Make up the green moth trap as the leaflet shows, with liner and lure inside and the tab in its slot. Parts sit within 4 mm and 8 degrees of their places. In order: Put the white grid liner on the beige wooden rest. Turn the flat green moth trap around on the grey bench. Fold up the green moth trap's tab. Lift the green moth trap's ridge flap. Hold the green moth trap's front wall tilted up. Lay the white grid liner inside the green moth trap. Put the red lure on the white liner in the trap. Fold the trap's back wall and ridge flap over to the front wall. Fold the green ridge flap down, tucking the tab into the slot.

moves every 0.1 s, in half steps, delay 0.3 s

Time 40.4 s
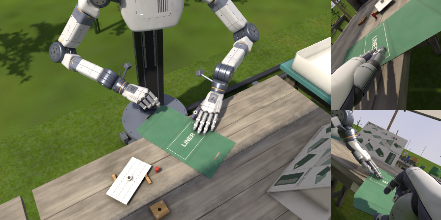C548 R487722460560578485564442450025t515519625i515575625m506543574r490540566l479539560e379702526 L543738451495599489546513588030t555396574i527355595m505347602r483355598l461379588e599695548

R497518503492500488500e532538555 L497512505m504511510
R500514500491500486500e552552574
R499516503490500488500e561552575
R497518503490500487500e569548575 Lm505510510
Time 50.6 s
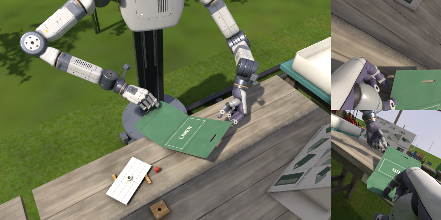C548 R486729464554584492570450449025t515519624i515575625m506543574r490540566l479539560e369667492 L556714430420542457440433544010t515471624i515434625m506457574r490460566l478461560e589701542

L494500494t500496500i501505500
Lt500496500i500505500
L499500498t500496500i500505500
Lt500496500i500505500
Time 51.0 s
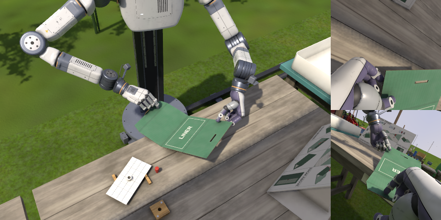C548 R486729464554584492570450449025t515519624i515575625m506543574r490540566l479539560e369667492 L554714427420542457440433544003t515467624i516440625m506457574r490460566l478461560e587701539

Lt500496500i501505500
Lt500496500i501505500
Lt499498500i500503500
Lt501490496i502511495m500500499r500500499l501500499
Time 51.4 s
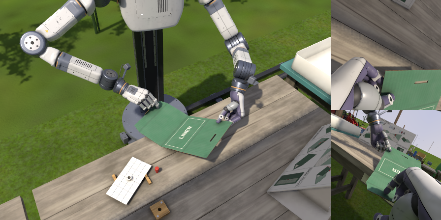C548 R486729464554584492570450449025t515519624i515575625m506543574r490540566l479539560e369667492 L554714427420542457440433544000t515462624i516445626m506457574r490460566l478461560e587701539

R502496499t500494500i500506500 Lt502479491i504521490m500500497r500500497l501500497
R504488499 Lt503472486i505527485
R507474496 Li505526486m500500497r500500497l501500497
R512458490 L500502500499500498500t502474488m500500497r500500497l501500497
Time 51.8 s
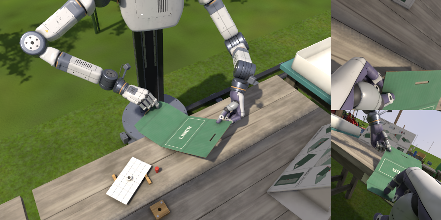C548 R486729464554584492570450449025t515519624i515575625m506543574r490540566l479539560e369667492 L554714427420542457440433544000t516461624i517448626m506457574r490460566l479461559e587701539

R517448486 L500504500499500496500m500500497
R524442482 L500510500496500493500m500500497r500500497l500500498
R526440483e519446459 L502518499493500490500m501500497r500500497l500500498
R524436484e522432456 L502524499490500487500
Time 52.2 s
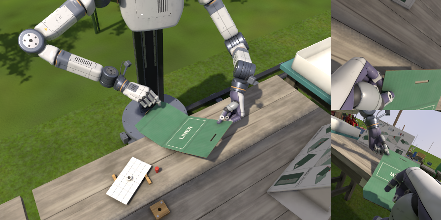C548 R487723463554583492570450449033t515514624i515580625m506543574r490540566l479539560e369663489 L554714427421543457440433544000t517459624i517448625m506457570r490460562l479461555e587701539

R519432486e519420461 L502526499487500485500t501475488m500500497r500499497l500499498
R510432491e513420473 L500526500486500483500
R503444497 L500524500488500483500
R502462499 L498518501488500483500m500499498r499499499l500499499
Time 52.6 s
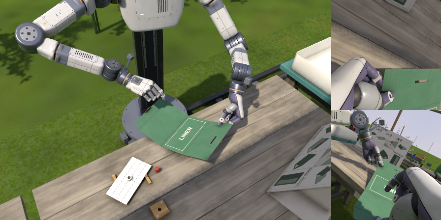C548 R492710460554583492570450449033t515514624i515581625m506543574r490540566l479539560e373652482 L554718427424546454435440547000t517459624i517448625m507457567r490460559l479461553e587702540

R500480500 L496510501486500481500
R499492498 L495502504485500479500
L495498504485500479500t499475488m500499499r500498499l500499499
L493494504486498481500
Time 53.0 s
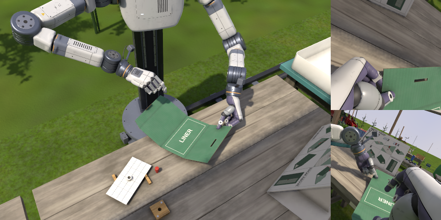C548 R493700459554584492570450449033t515514624i515581625m506543574r490540566l479539560e374639478 L554722427430551450429454553000t518459624i517448625m506456564r490459557l478459551e585705545

L495494504488498483500
L497496503492500488500
L498498501495500491500
hold
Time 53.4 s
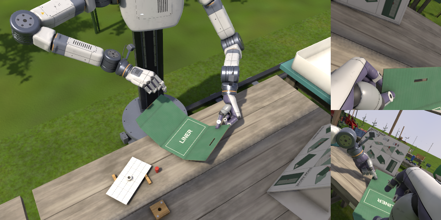C548 R493700459554584492570450449033t515514624i515581625m506543574r490540566l479539560e374639478 L553721427437554445424468556000t518459624i517448625m506455563r490457556l478458551e584707547

hold
hold
hold
hold
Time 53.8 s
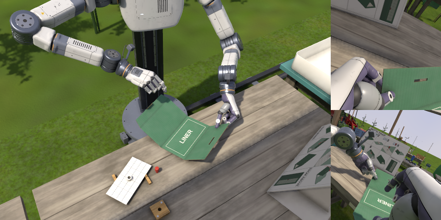C548 R493700459554584492570450449033t515514624i515581625m506543574r490540566l479539560e374639478 L553721428438555444423472557000t518459624i517448625m506455563r490457556l478458551e583707548

L502502499
hold
Lt498475488i505527486
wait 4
R504498499
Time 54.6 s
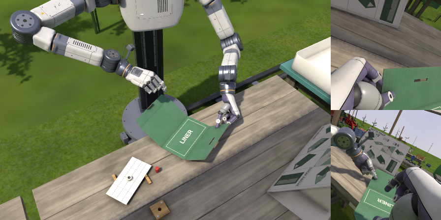C548 R493700459554584492570450449033t515514624i515581625m506543574r490540566l479539560e374639478 L553721428438555444423472557000t518459624i517448625m506455563r490457556l478458551e583707548

R509494495499498496500
R520486490498494492500
R528480483497490490500
R537472478495488489500e517512486
R542466472494486487500e520510483 Lt497475488i505527485
R547462469494484487500e524518482
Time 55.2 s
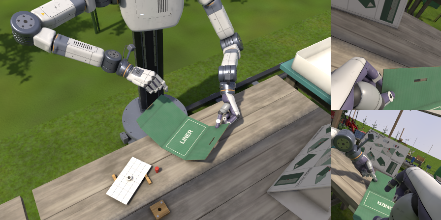C548 R496698458557582493569447451033t515514624i515581625m506543574r490540566l479539560e375641477 L553721428438555444423472557000t518459624i517448625m506455563r490457556l478458551e583707548

R548462464495482489500e526530483
R546462459495484491500e526530483
R543466449496486495500
R537472438e534540483
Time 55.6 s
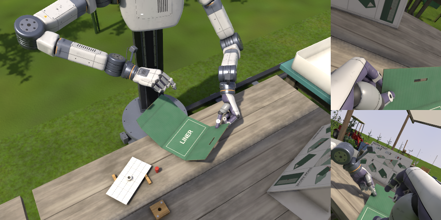C548 R505691452564576496569440461033t515514624i515581625m506543574r490540566l479539560e380644473 L554721428438555444423472557000t517459624i517448625m506455563r490457556l478458551e583707548

R531478423501498504500e537544484
R518486409505508509500e538548488
R505492396508518512500e539546490
R489502384512528513500e538550494
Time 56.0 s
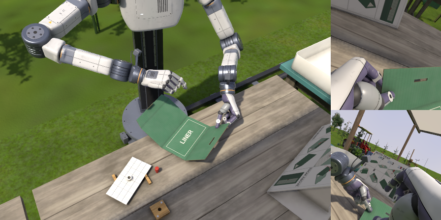C548 R513684443567574500571437468033t515514624i515581625m506543574r490540566l479539560e385649471 L554721428439555443423472557000t517459624i517448625m506455563r490457556l478458551e583707548

R473510374517538514500e539550496
R455520368521546514500e538552501
R438532368527554513500e537550503
R423544375531560511500e533548506
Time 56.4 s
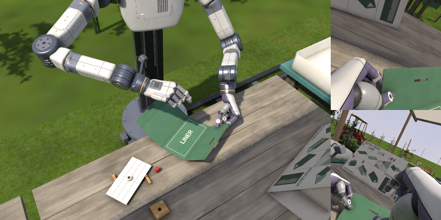C548 R514683423561580498571445457033t515514624i515581625m506543574r490540566l479539560e393660469 L554721428439555443423472557000t517459624i517448625m506455563r490457556l478458551e583707548

R410554388532564509500e530548509
R403560403531564507500e529546512 Lt496475488
R400566422531562505500e525542513
R403570438531560505500e523536514
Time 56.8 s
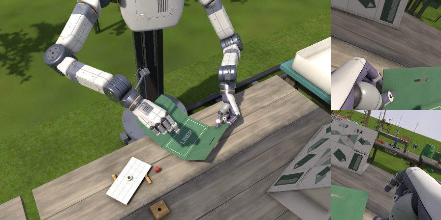C548 R500691394550586494551465421033t515514624i515581625m506543574r490540566l479539560e403672470 L554721428439555443423472557000t517459624i517448625m506455563r490457556l478458551e583707548

R410570455528554504500e521532512
R423562467524546503500e518526511
R437550480518536503500e511520509
R453536490513528502500e509516508
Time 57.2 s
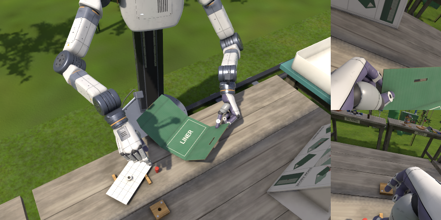C548 R480705379545589494513487402033t515514624i515581625m506543574r490540566l479539560e407680472 L553721428439555443423472557000t517459624i517448625m506455563r490457556l478458551e583707548

R472524496509518501500
R489510497
hold
hold
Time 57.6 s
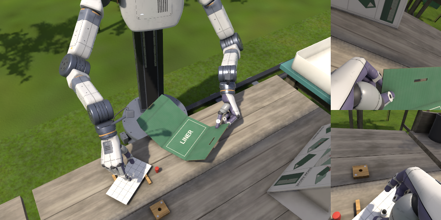C548 R468714375542590495489499401033t515514624i515581625m506543574r490540566l479539560e409683474 L553721428439555443423472557000t517459624i517448625m506455563r490457556l478458551e583707548

hold
hold
R500512500t500505500i500496500
R500526500t500506500i500495500
R501538502t500506500
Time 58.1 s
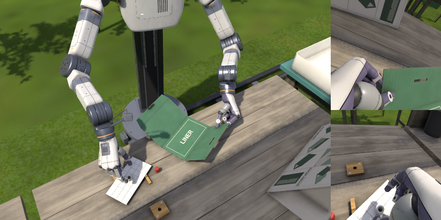C548 R467715375542591495487500401033t515514624i515581625m506543574r490540566l479539560e409683474 L553721428439555443423472557000t517459624i517448625m506455563r490457556l478458551e583707548

R503538501t500504500i500496500
R500534500t500503500i500496500
R499524498t500503500i500496500
R500514500t500503500i500496500 Lt495476488i505528485
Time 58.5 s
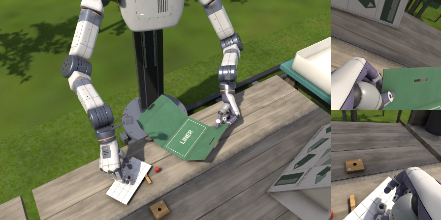C548 R467721375542591495487500401025t515520624i515576625m506543574r490540566l479539560e410685475 L554721428439555443423472557000t517459624i517448625m506455563r490457556l478458551e583707548

R500508500t500503500i500496500
Rt500504500i500496500
Rt500499500i500496500
Rt500498500i500496500
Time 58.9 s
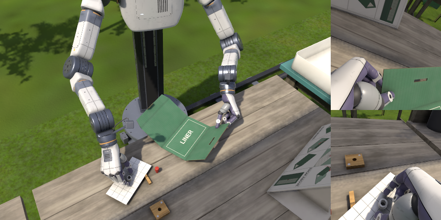C548 R467725375542591495487500401019t515523624i515571625m506543574r490540566l479539560e411686475 L554721428439555443423472557000t517459624i517448625m506455563r490457556l478458551e583707548

Ri500496500
Ri500496500
Ri500496500
Ri500496500
Ri500496500
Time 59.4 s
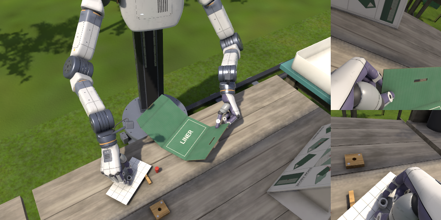C548 R467725375542591495487500401017t515523624i516566625m506543574r490540566l479539560e411686475 L554721428439555443423472557000t517459624i517448625m506455563r490457556l478458551e583707548

Ri500496500
Ri500495500
Ri501495500
Ri501495500
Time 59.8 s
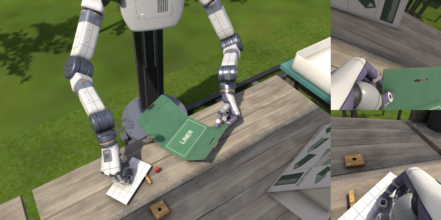C548 R467725375542591495487500401015t515522624i516561625m506543574r490540566l479539560e411686475 L554721428439555443423472557000t517459624i517448625m506455563r490457556l478458551e583707548

Ri501495500
Ri500495500
Rt500503500i500497500
Rt500509499i501493498m500500499r500500499l500500499
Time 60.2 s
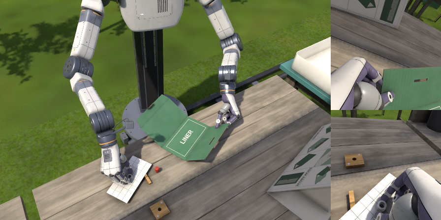C548 R467725375542591495487500401013t515522624i516556626m506543574r490540566l479539560e411686475 L553721428439555443423472557000t517459624i517448625m506455563r490457556l478458551e583707548

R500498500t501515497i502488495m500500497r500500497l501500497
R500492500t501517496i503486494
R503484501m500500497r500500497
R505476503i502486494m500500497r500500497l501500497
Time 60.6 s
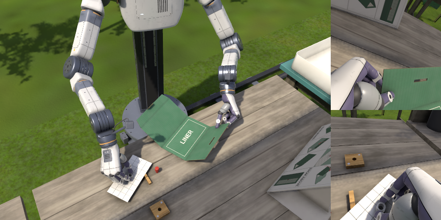C548 R467725375542591495487500401008t515524624i517552626m506543573r490540566l479539559e411686475 L553721428439555443423472557000t517459624i517448625m506455563r490457556l478458551e583707548

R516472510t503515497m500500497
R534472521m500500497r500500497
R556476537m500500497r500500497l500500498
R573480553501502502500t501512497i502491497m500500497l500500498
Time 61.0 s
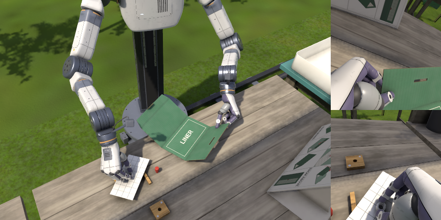C548 R468722375542591495487500401007t513526624i517551625m506543569r490540562l479539556e411686475 L553721428439555443423472557000t517459624i517448625m506455563r490457556l478458551e583707548

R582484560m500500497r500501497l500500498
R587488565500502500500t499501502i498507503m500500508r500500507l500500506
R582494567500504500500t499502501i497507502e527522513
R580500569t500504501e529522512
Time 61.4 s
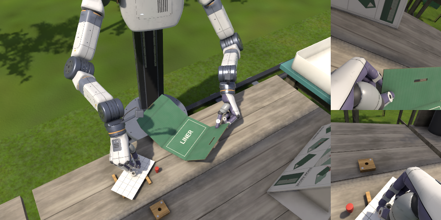C548 R479717383542591494486500401000t515534623i519544623m506543566r490540559l479539553e414689477 L553721428439555443423472557000t517459624i517448625m506455563r490457556l478458551e583707548

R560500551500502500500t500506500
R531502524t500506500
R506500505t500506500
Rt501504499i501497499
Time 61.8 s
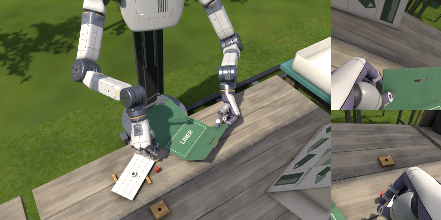C548 R496716397541591493484500401000t515536624i517550625m506543574r490540566l479539559e419693479 L553721428439555443423472557000t517459624i517448625m506455563r490457556l478458551e583707548

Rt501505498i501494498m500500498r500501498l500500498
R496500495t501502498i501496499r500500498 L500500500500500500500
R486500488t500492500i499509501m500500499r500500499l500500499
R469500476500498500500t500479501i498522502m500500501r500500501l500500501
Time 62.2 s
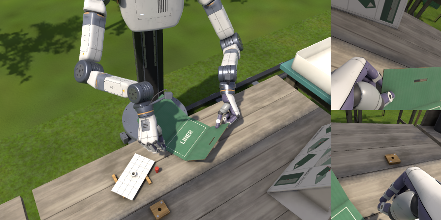C548 R497716399541591493484500401000t515540625i517552626m506543574r490540566l479539559e420694480 L553721428439555443423472557000t517459624i517448625m506455563r490457556l478458551e583707548

R448502462500496500500t500475500i498526500m500500502r500500502l500500502 Lt494476488i505529484
R435502451500496500500i499521499
R425502446500496500500
R424502444500494500500
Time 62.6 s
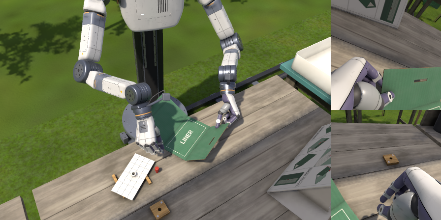C548 R494716395541591493485500401012t515527625i516564627m506543573r491540565l479539558e417692479 L554721428438555443423472557000t516459624i517448625m506455563r490457556l478458551e583707548

R426502445
R437502453500496500500
R456502466
R473500479
